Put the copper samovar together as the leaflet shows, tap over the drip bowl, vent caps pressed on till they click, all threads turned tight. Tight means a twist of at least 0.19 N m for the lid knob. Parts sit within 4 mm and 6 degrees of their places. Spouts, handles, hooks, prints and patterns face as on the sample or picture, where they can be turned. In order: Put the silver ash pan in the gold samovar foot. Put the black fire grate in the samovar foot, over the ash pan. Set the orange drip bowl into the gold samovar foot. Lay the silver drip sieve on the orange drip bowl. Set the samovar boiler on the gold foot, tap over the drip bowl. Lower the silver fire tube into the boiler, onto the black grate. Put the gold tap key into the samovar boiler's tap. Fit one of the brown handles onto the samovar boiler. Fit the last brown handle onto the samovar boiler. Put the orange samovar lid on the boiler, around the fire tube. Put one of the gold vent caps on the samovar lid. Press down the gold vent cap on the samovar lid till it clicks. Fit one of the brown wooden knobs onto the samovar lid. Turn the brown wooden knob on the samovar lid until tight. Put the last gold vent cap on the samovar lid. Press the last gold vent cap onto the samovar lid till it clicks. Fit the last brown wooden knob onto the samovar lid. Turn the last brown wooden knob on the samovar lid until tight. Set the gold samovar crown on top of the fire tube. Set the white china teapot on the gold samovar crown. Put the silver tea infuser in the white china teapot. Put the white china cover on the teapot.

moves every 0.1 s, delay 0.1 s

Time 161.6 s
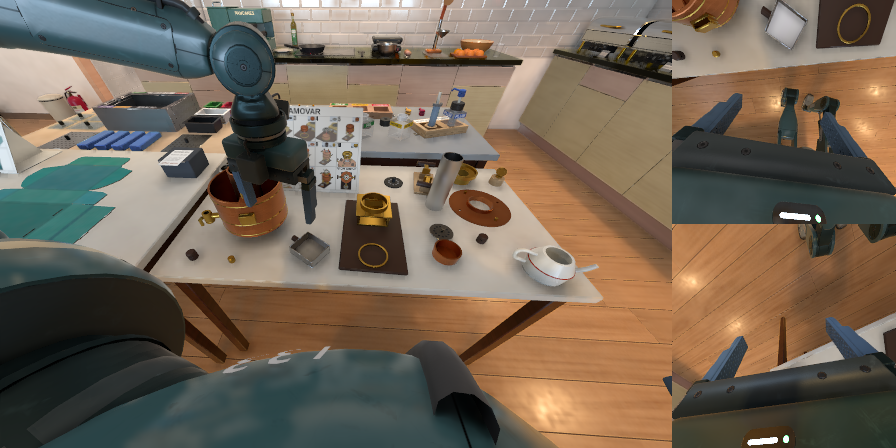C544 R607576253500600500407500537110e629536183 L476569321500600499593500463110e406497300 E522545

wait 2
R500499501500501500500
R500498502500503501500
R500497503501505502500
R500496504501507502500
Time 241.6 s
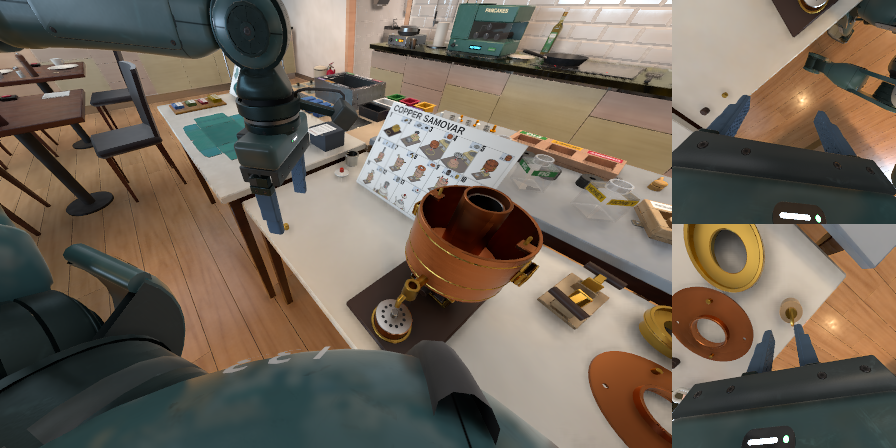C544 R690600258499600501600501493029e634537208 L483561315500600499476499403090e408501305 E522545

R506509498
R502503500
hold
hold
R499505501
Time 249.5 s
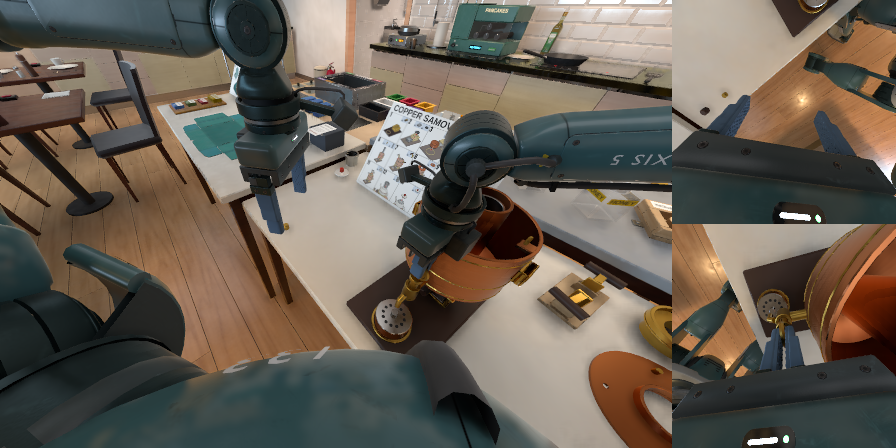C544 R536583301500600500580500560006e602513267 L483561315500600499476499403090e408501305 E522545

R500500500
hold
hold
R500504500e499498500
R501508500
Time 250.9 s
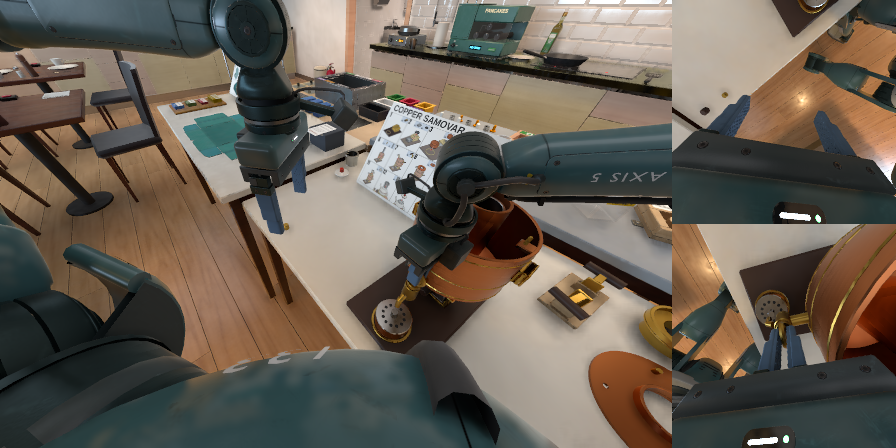C544 R536589301500600500580500560014e601515268 L483561315500600499476499403090e408501305 E522545

hold
R500498500
R500494501
R499488500
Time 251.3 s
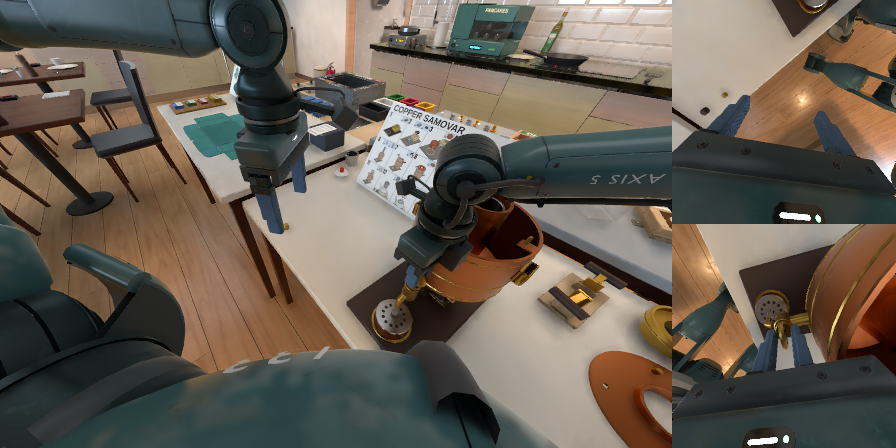C544 R536588301500600500580500560020e601515268 L483561315500600499476499403090e408501305 E522545

R499481500
R500475500500499500500
R504465499500494500500
R509456496501488501500
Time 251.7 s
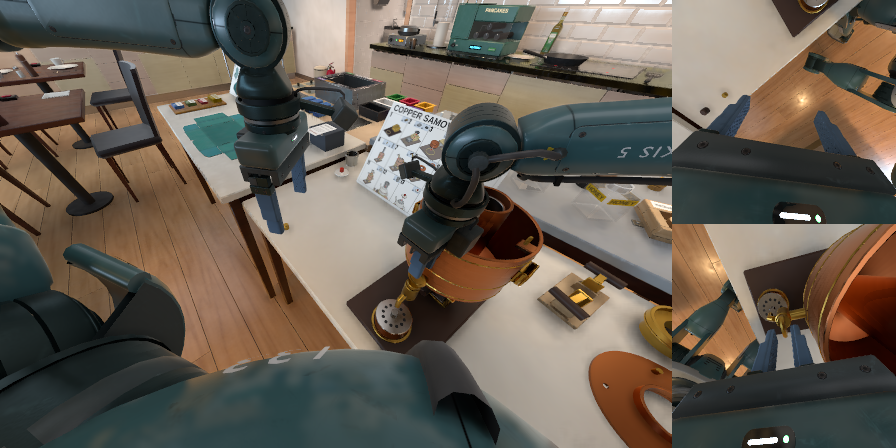C544 R536579301500600500579500561020e602512266 L483561315500600499476499403090e408501305 E522545

R518455491501485501500
R528461486501485501500
R537472482501485501500e529498464
R544483480501485501520e532505460
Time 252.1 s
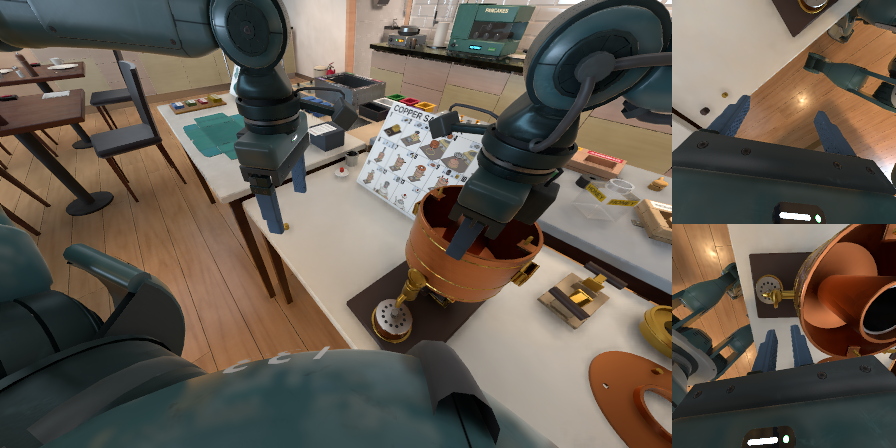C544 R548560295498600503563499578020e612507252 L483561315500600499476499403090e408501305 E522545

R548494480500485501500e533514459
R550502483500485501500e531520459
R550509486500485501500
R550513489500485501500
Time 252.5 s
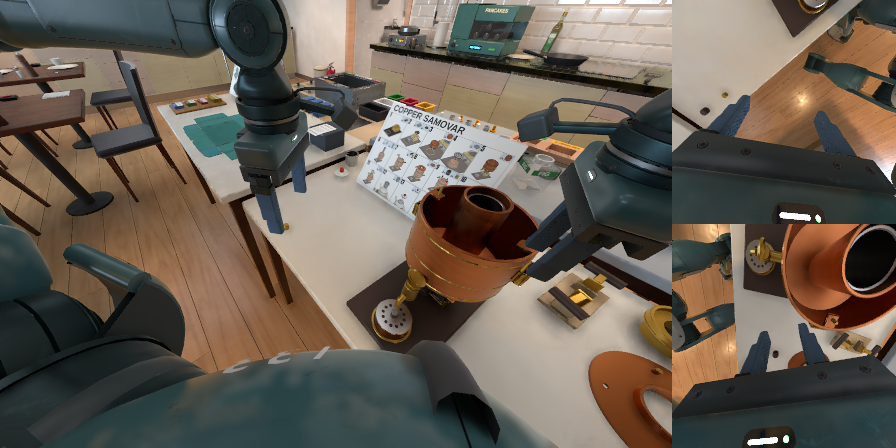C544 R566560289496600503546499589040e623512239 L483561315500600499476499403090e408501305 E522545

R550516494500485501500
R551518499500485500500
R549521503500485500500
R548523507501484501500
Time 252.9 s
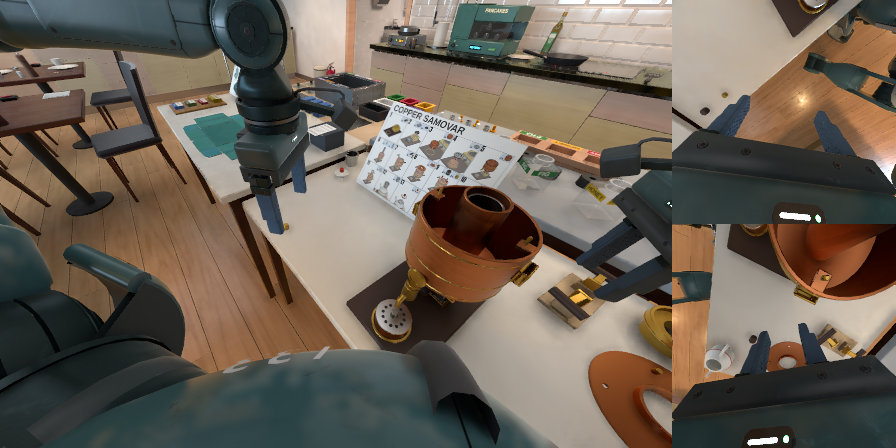C544 R590568287494600502523500597040e632526222 L483561315500600499476499403090e408501305 E522545

R546525511501484501500e503512490
R545526515500484501500
R543526518500485501500
R542527520500485501500
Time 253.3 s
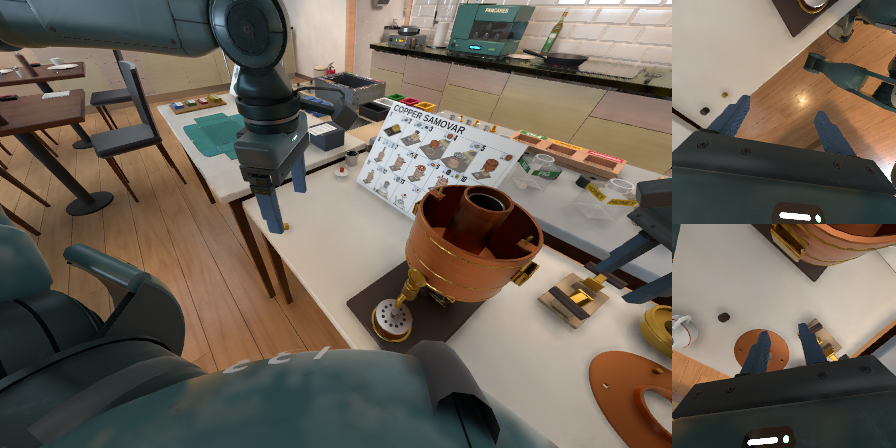C544 R610578293491600500501500600040e633530220 L483561315500600499476499403090e408501305 E522545

R541529521501484501500
R538529522501484501500
R534530522500486501500
R529529520500487500500
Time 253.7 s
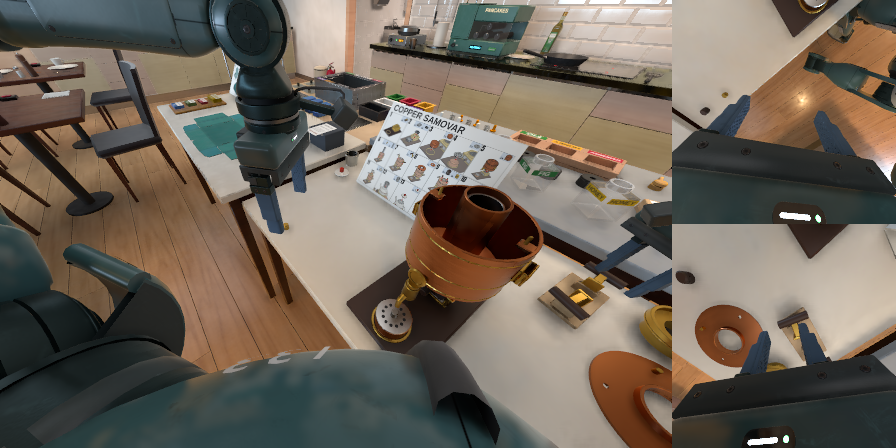C544 R624589301489599498481499598040e632534225 L483561315500600499476499403090e408501305 E522545

R521524515500489500500
R512518509501493500500
R505509504501497500500
hold
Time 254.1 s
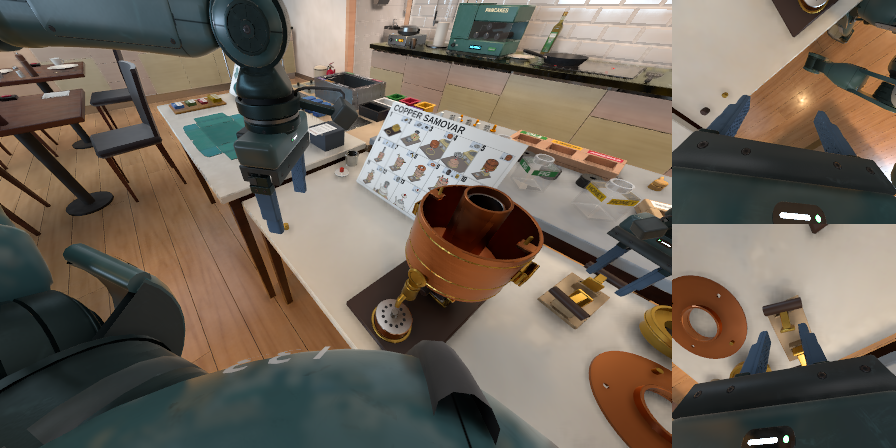C544 R632599306488599497468499595040e631538233 L483561315500600499476499403090e408501305 E522545

hold
R499500501
hold
R499504501
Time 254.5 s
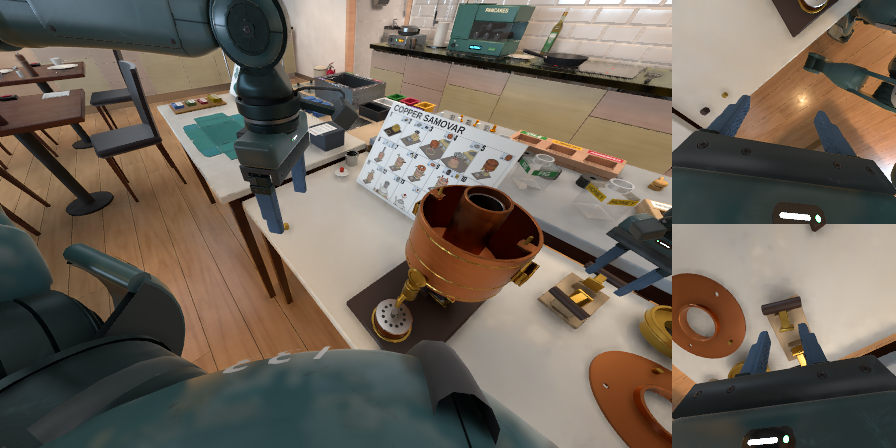C544 R632599306488599497468499595040e631538233 L483561315500600499476499403090e408501305 E522545

R499510500
R499517500
R499522500500499500500e499505503
R500526500e499506504
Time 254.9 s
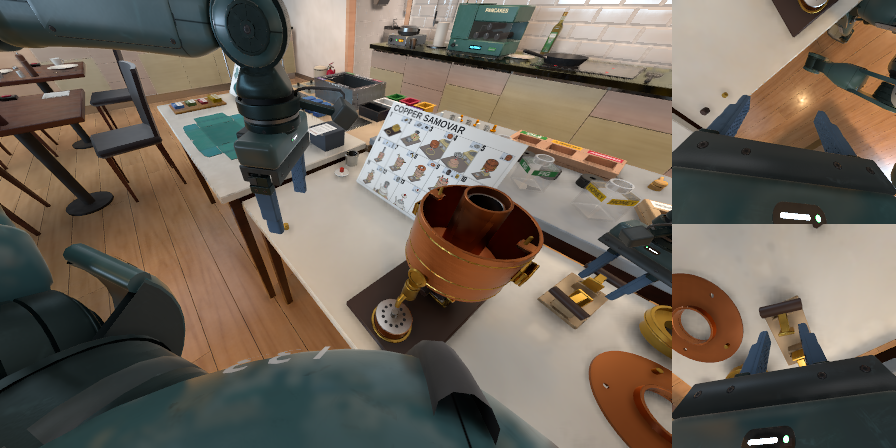C544 R632606306488599497468499595040e630540234 L483561315500600499476499403090e408501305 E522545

R500529500
R500525500
R500517500
R500511500
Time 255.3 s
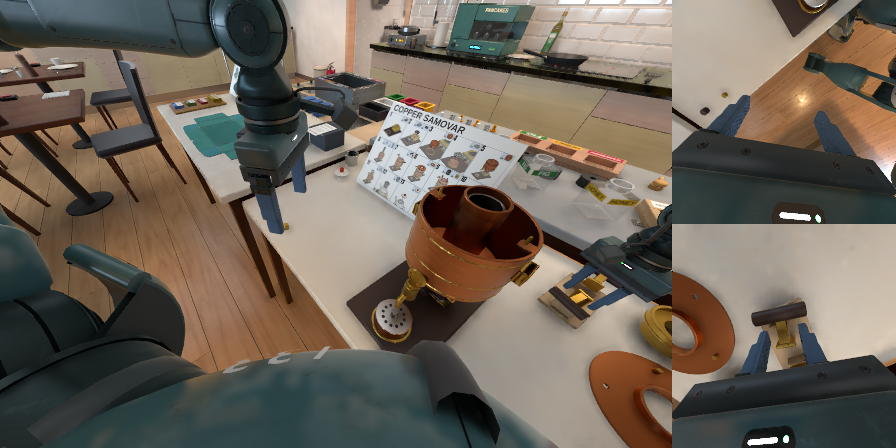C544 R632616306488599497467499595040e630543235 L483561315500600499476499403090e408501305 E522545

R500507500
R500503500
R500501500
R500500500500500500466
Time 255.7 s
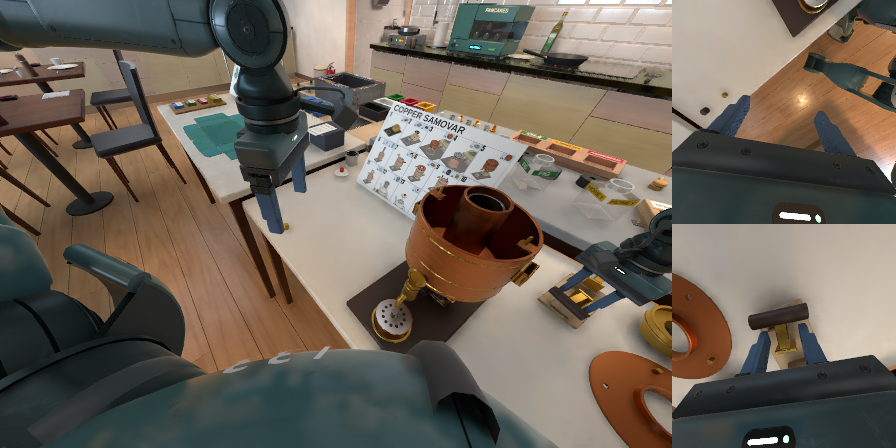C544 R632618306488599497467499595040e630544235 L483561315500600499476499403090e408501305 E522545

hold
hold
hold
hold
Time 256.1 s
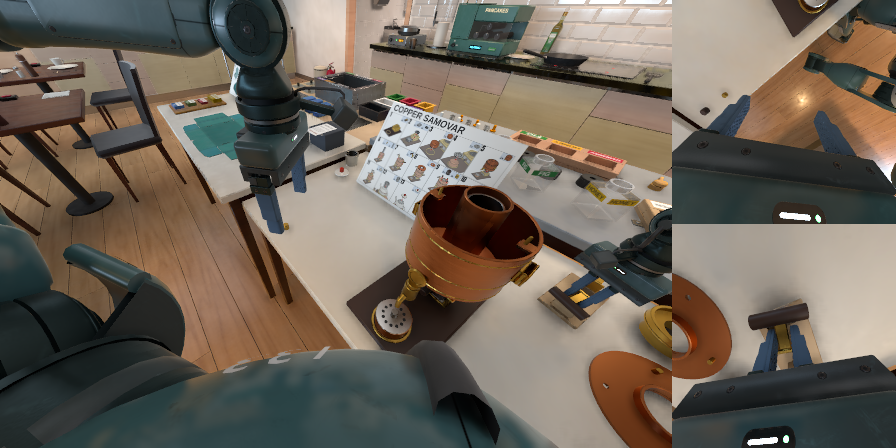C544 R632618306488599497467499595016e630544235 L483561315500600499476499403090e408501305 E522545

hold
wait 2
R500492500
R500482501
R500471501
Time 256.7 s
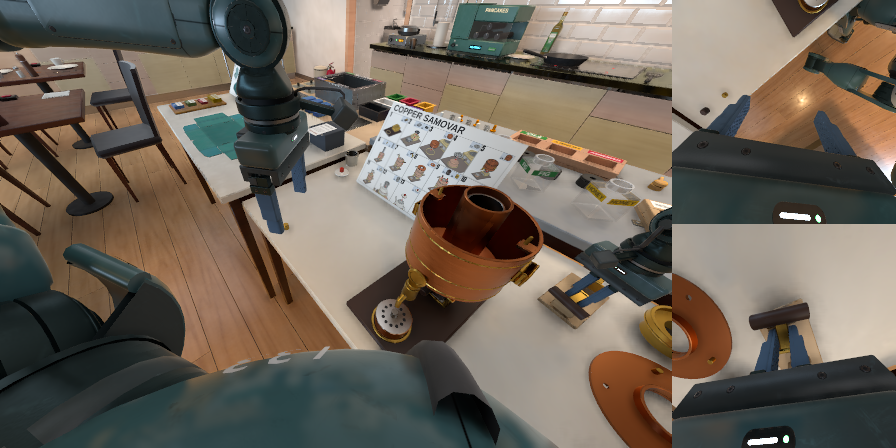C544 R632616306488599497468499595015e630543235 L483561315500600499476499403090e408501305 E522545

R499464501500501500500
R497454503500507501500
R494448507499513502500
R490446514499515503500
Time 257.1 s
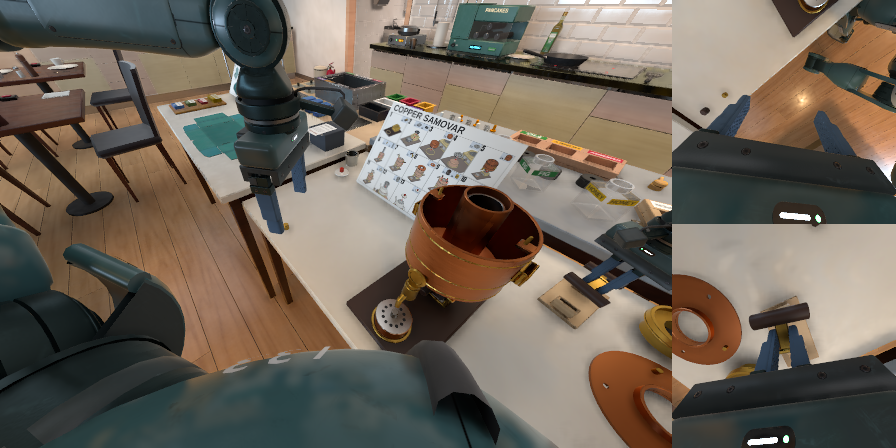C544 R631602307488599498471499596015e630539233 L483561315500600499476499403090e408501305 E522545

R485450521499516502500e492479517
R481455526499516502500e489480523
R477458531500516502500e486482526
R473464534500516503500e482483529
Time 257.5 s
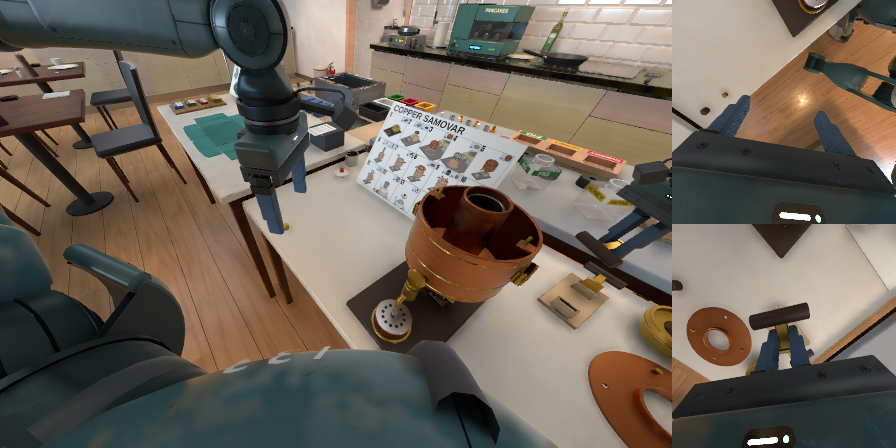C544 R624578316484599500497500600015e626529243 L483562315500600499476499403090e408501305 E522545

R469468537501516502500
R466472537501516502500
R463475536501516502500
R459478534501517502500
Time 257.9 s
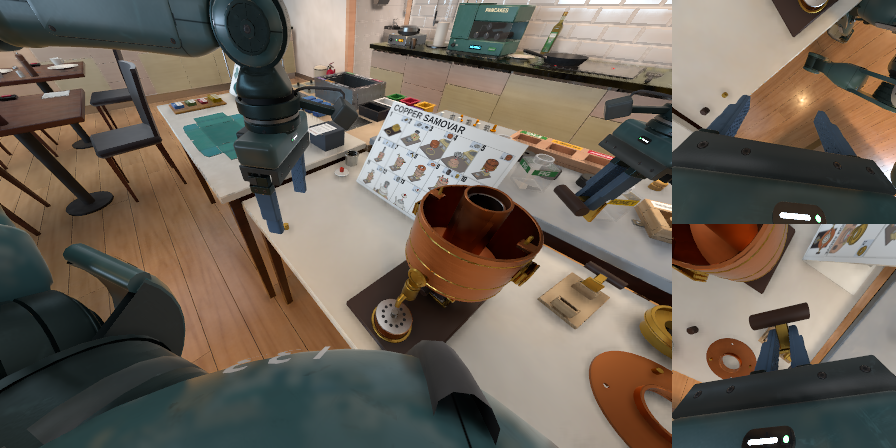C544 R611565331481598504521500598015e616522256 L483561315500600499476499403090e408501305 E522545

R456482531501517502500
R452485526501516502500
R449487522501516503500
R447490517501516502500
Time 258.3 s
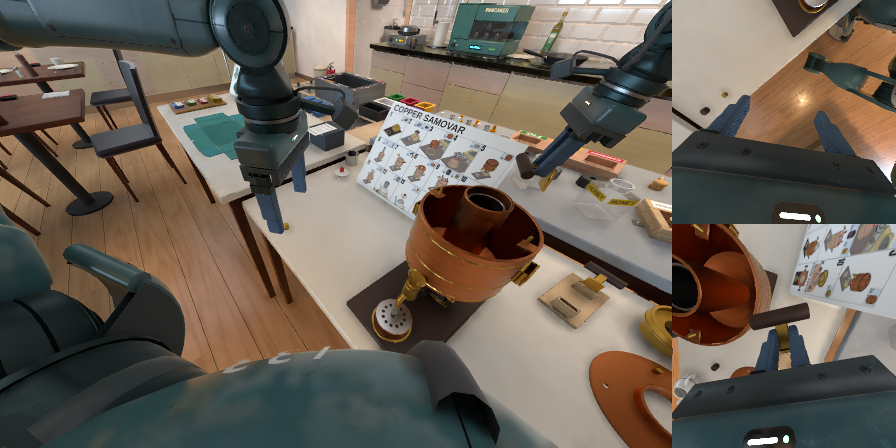C544 R591557344479597510544500590015e606519265 L483561315500600499476499403090e408501305 E522545

R446493512501516502500
R444496506502516502500
R444499503502517502500e489489504
R444502500502517502500
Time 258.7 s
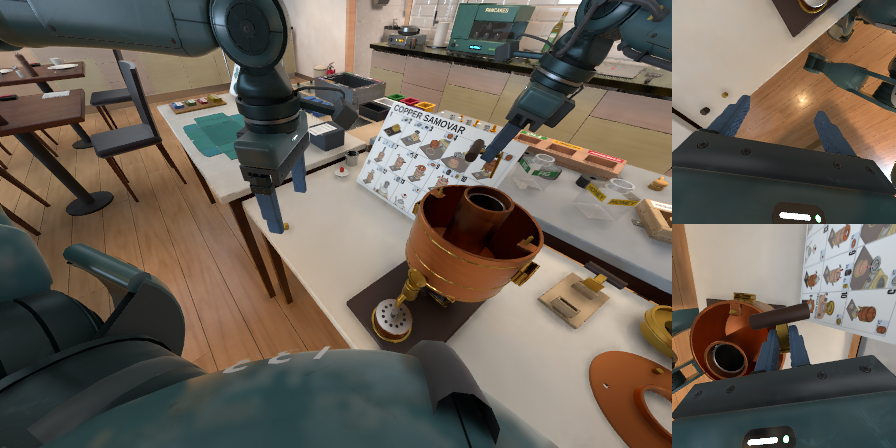C544 R568555348480597517564500577015e601515269 L483561315500600499476499403090e408501305 E522545

R447507498501516502500
R458518497501513502500
R470527498501510502500
R485529499501506501500
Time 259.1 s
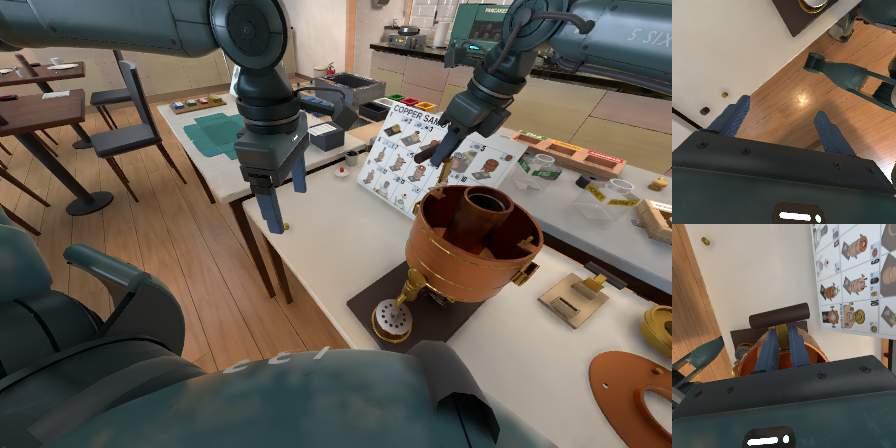C544 R549559347482596522577500563015e597514271 L483561315500600499476499403090e409501305 E522545

R495523500
R500513500
R501504500
hold
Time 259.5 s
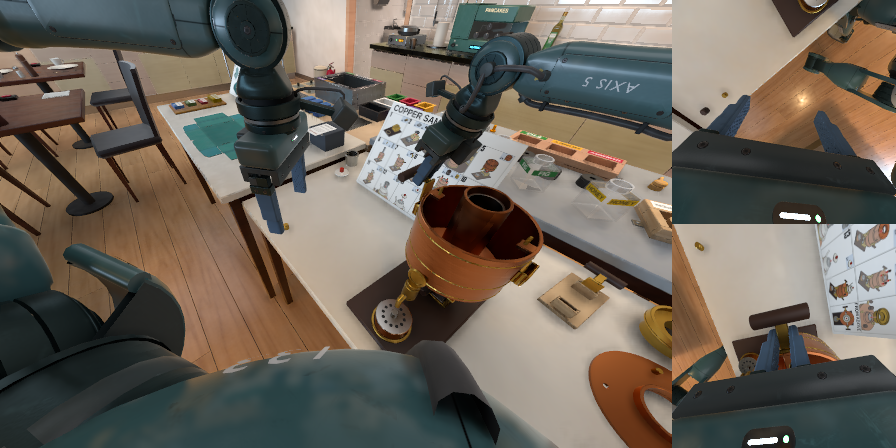C544 R545568347483596524581500559015e597517272 L483561315500600499476499403090e408501305 E522545

hold
R500501500
R501502500
R501505499
R500506499
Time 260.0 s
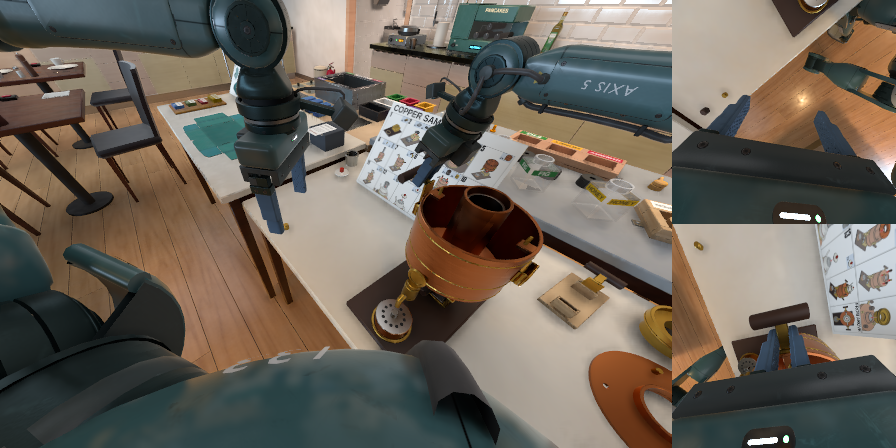C544 R545569347483596524581500559015e597517272 L483561315500600499476499403090e408501305 E522545

R500506500
R500504500
hold
hold
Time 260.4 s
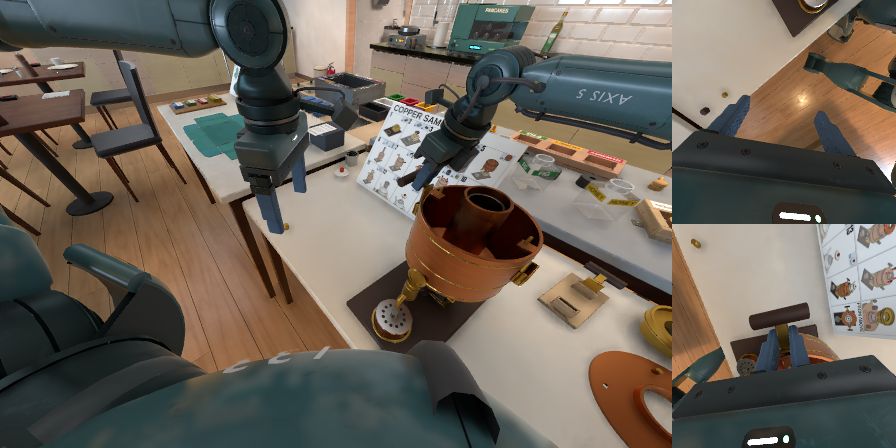C544 R545571347483596524581500559015e598518272 L483561315500600499476499403090e408501305 E522545

hold
R500504501
R500508500
R500511500
R500510500
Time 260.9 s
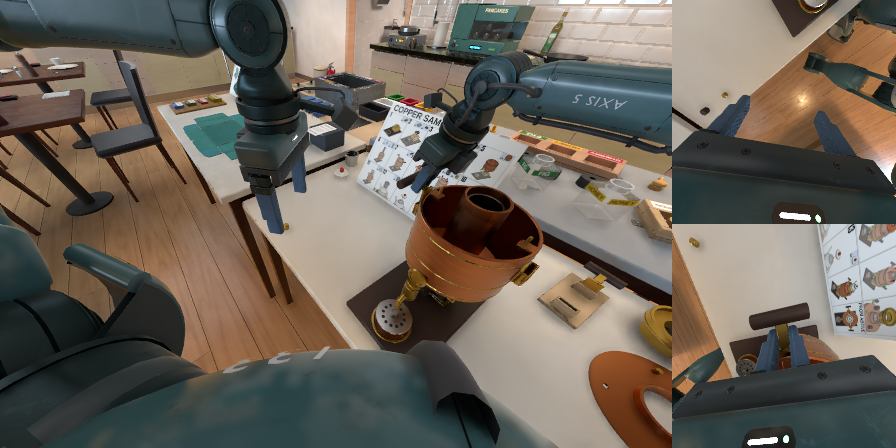C544 R545573347483596524581500559015e598519272 L483561315500600499476499403090e408501305 E522545

R500508500
R500505500
R500503500
hold
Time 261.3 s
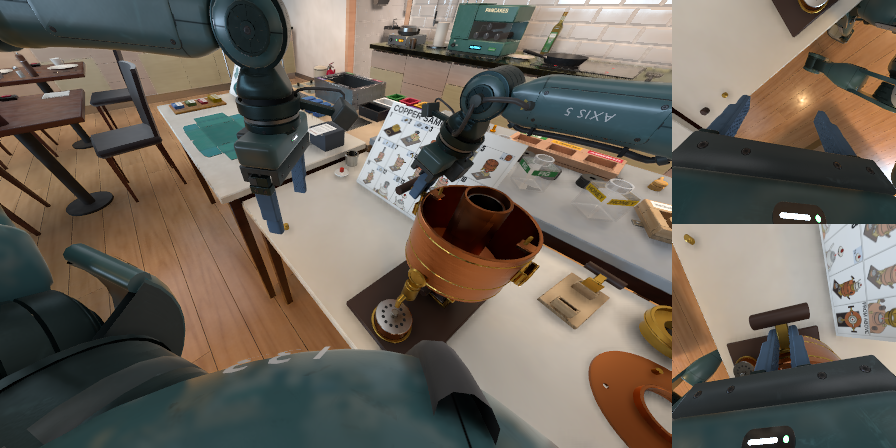C544 R545577347483596524581500559015e598521273 L483561315500600499476499403090e408501305 E522545

hold
R500502500500500500513
hold
hold
hold
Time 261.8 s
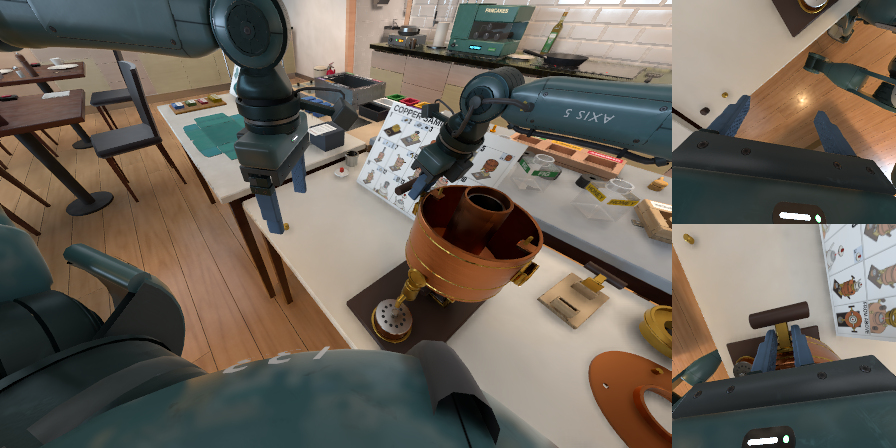C544 R545577347483596524581500559026e598521273 L483561315500600499476499403090e408501305 E522545

R500496500
R500491500
R500484500
R500478500
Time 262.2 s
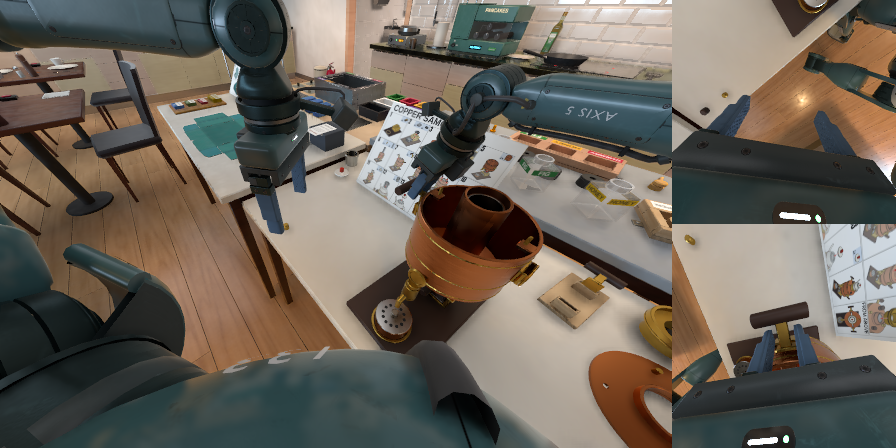C544 R545576347483596524581500559028e598520272 L483561315500600499476499403090e408501305 E522545

R502469499499496499500
R506457498498489499500
R516453494498485498500
R530458490498483498500
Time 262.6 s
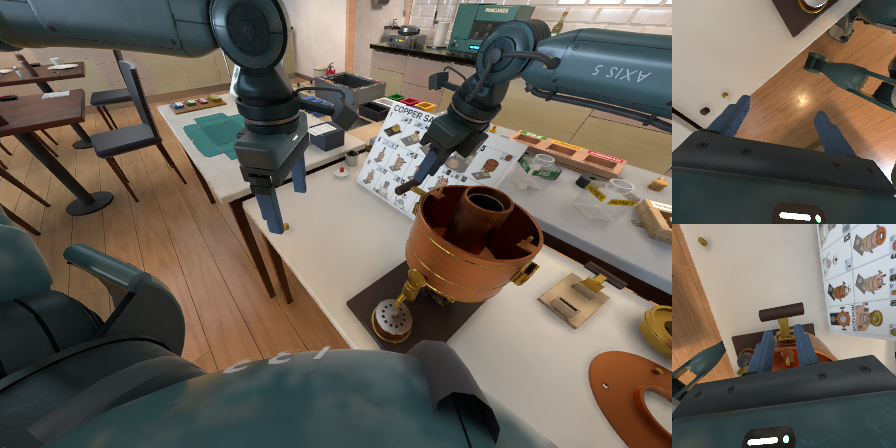C544 R546562347482596521576500565028e597516272 L483561315500600499476499403090e408501305 E522545

R542471487497483497500e512491487
R550486486497483497500e517496485
R554498485498483497512
R555508484498482497500
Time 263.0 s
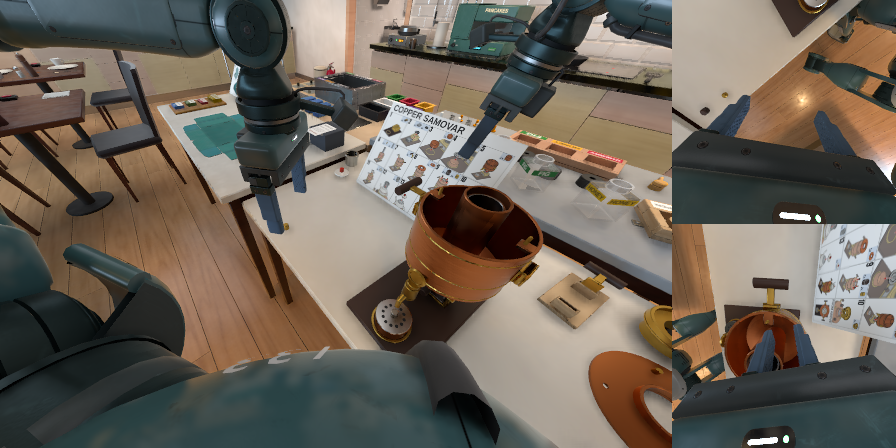C544 R562549342481597514558500582028e602512266 L483561315500600499476499403090e408501305 E522545

R554514484498482497500
R554518484498483496500
R553521485498483496500
R552523485499483496500
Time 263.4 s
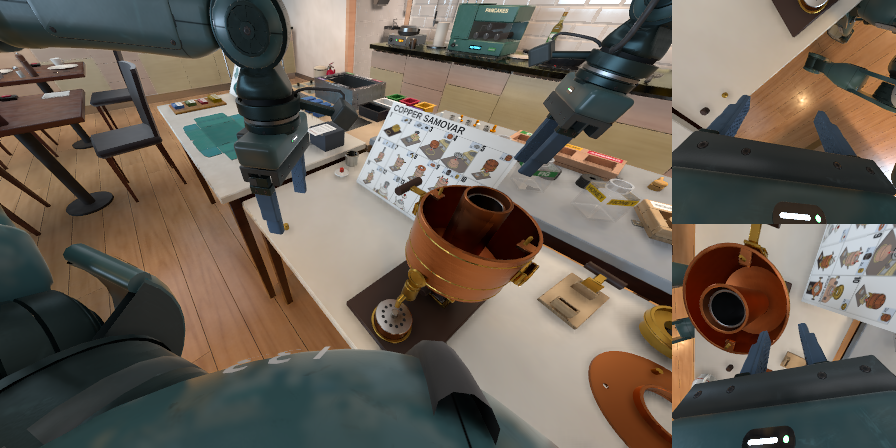C544 R586554335483598507535500594040e611517259 L483561315500600499476499403090e408501305 E522545

R550525486499483496500
R550526486499482496500
R549527486500482496500
R548528486500483496500
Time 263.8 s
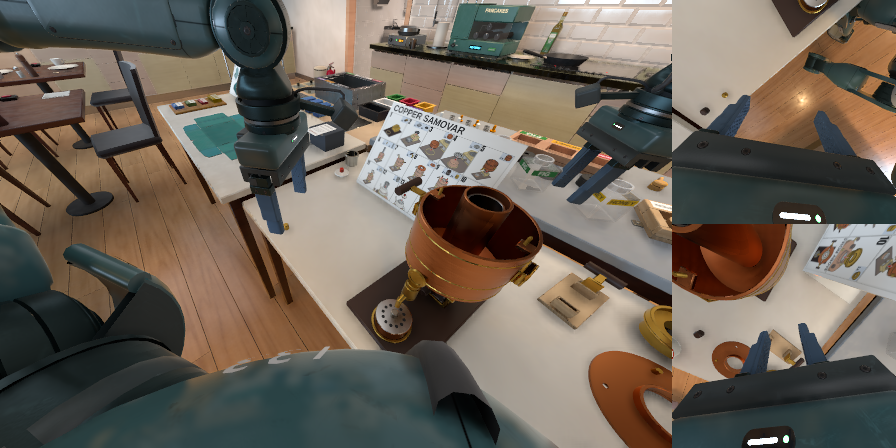C544 R610566328488599501507500600040e619524252 L483561315500600499476499403090e408501305 E522545

R548530487500483496500
R547532488500483496500e507511492
R547533488501482496500
R546533488501482497500
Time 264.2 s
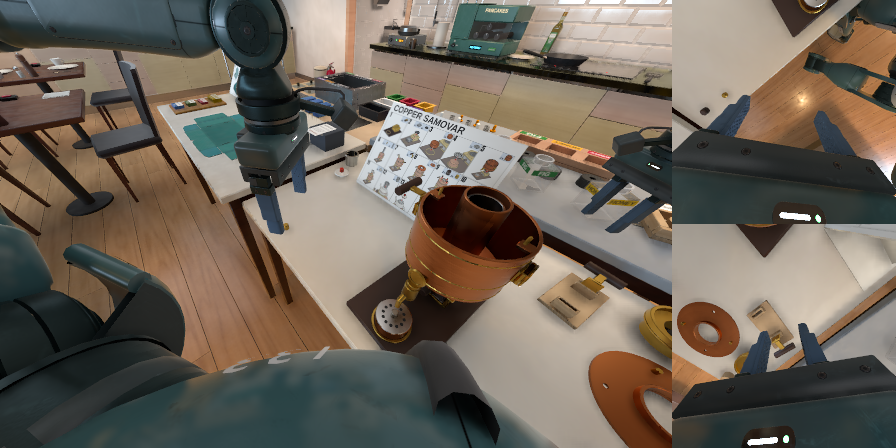C544 R628577324492600499485500599040e622528249 L483561315500600499476499403090e408501305 E522545

R543533489501483497500
R540534490501484496500
R532531491501486497500
R521525494501490498500
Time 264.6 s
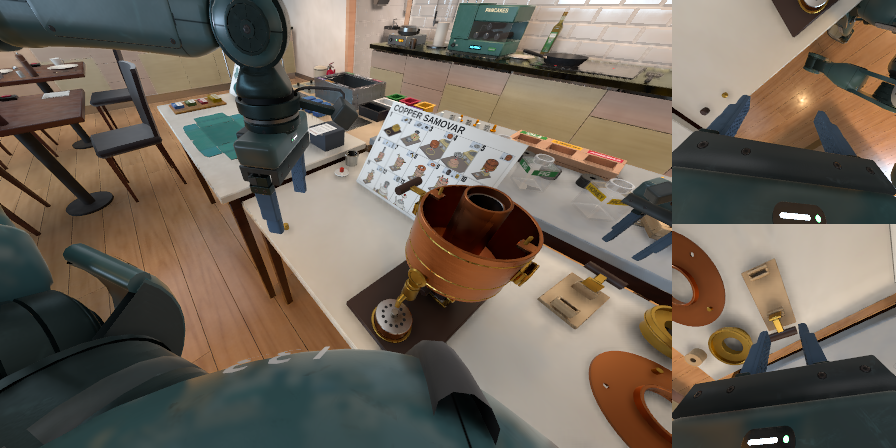C544 R647592319497600500461499592040e624535248 L483561315500600499476499403090e408501305 E522545

R511516498501494498500
hold
hold
hold
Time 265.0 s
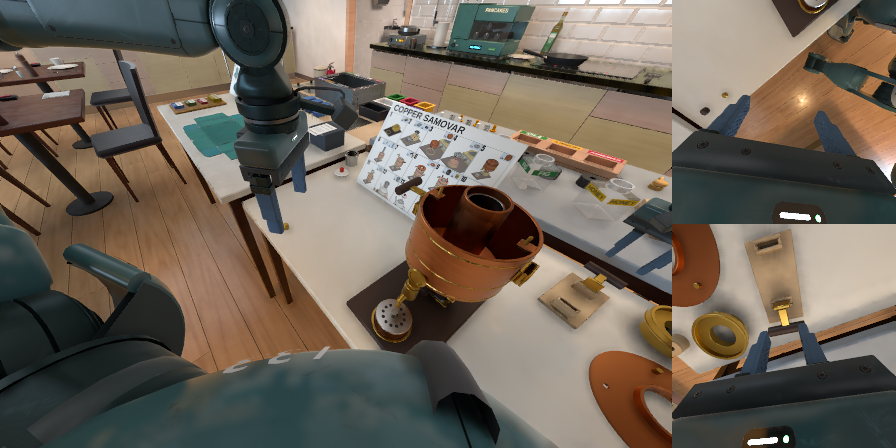C544 R653599317499600500452499588040e624539248 L483561315500600499476499403090e408501305 E522545

hold
R499505500
R499510500
R500517500
R500522500
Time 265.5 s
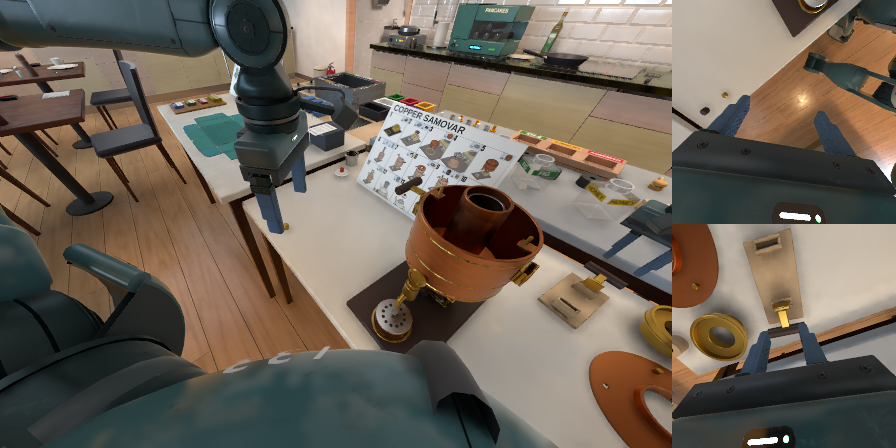C544 R653601317500600501452499588040e624539247 L483561315500600499476499403090e408501305 E522545

R500527500
R500529500
R500525500
R500517500
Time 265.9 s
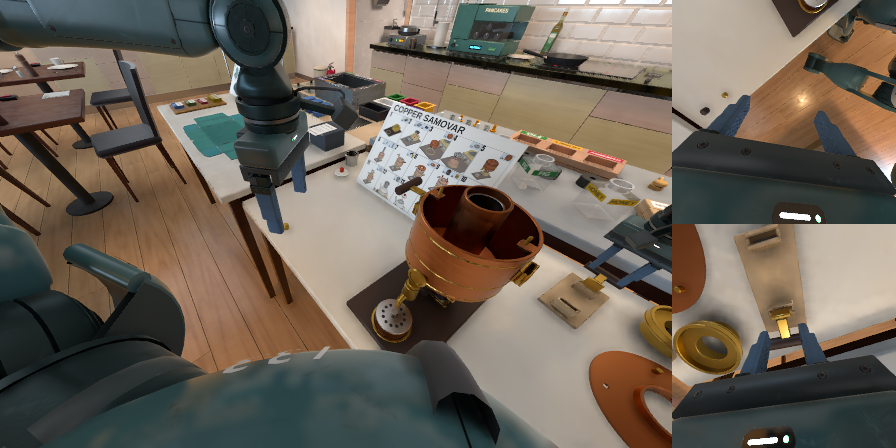C544 R652612317500600500452499588040e624544249 L483561315500600499476499403090e408501305 E522545

R500511500
R500507500
R500504500
hold
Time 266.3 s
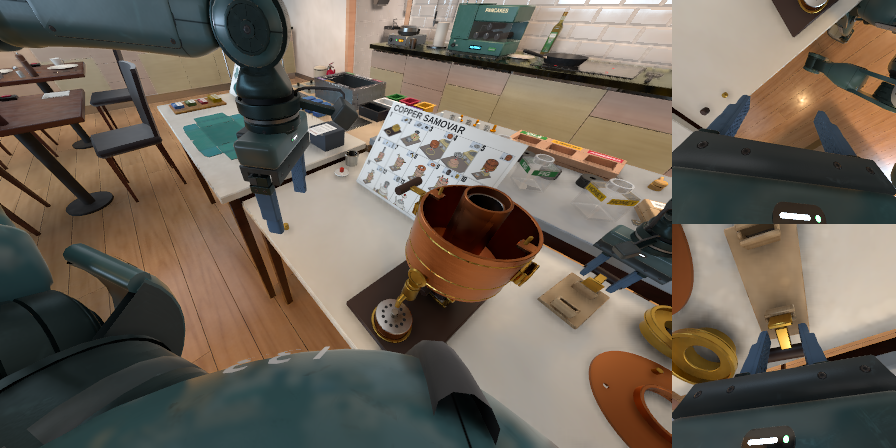C544 R653618317500600501452499588040e623547250 L483561315500600499476499403090e408501305 E522545

hold
R500500500500500500467
hold
hold
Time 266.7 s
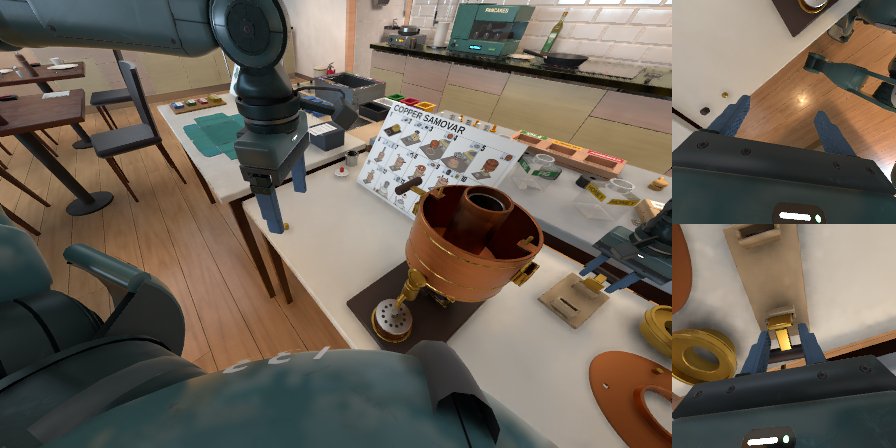C544 R653618317500600501452499588035e623547250 L483561315500600499476499403090e408501305 E522545

hold
hold
hold
hold
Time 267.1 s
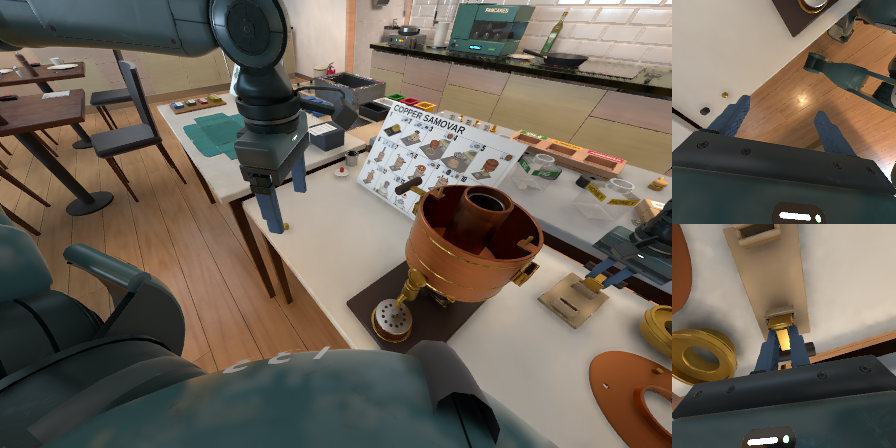C544 R653618317500600501452499588015e623547250 L483561315500600499476499403090e408501305 E522545

hold
R500492500
R500482500
R500470500
R499462500500501501500
R496460499500508500500
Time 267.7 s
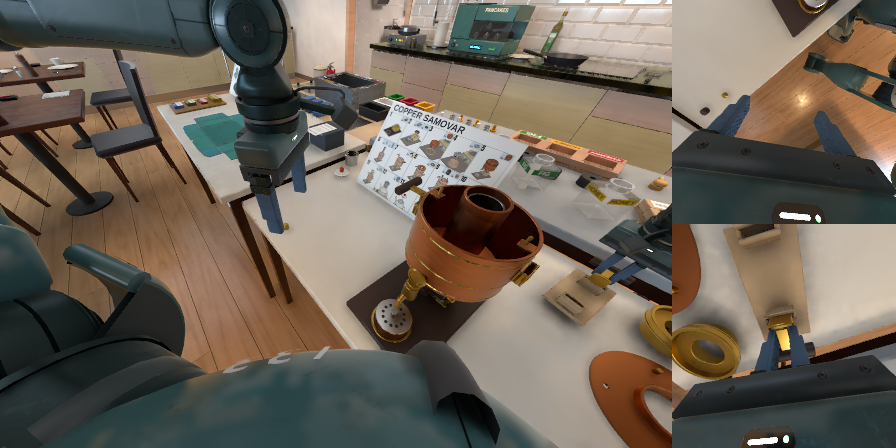C544 R653612317500600501452499588015e624544248 L483561315500600499476499403090e408501305 E522545

R491461498500515500500
R484465495500518500500e506478486
R479467493500518500500e506479484
R475471492500518499500e506484484
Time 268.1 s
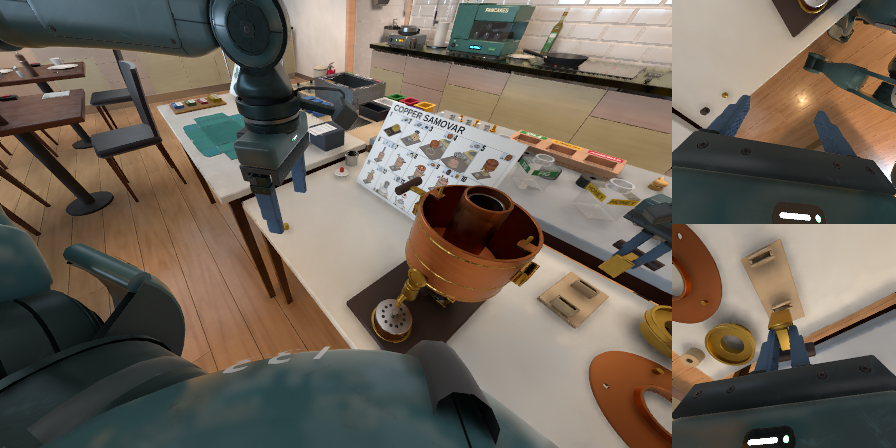C544 R648593316500600501472499596015e627534242 L483561315500600499476499403090e408501305 E522545

R472474492500519499500
R470476491500519500500
R468478490500518500500
R466479490500518500500
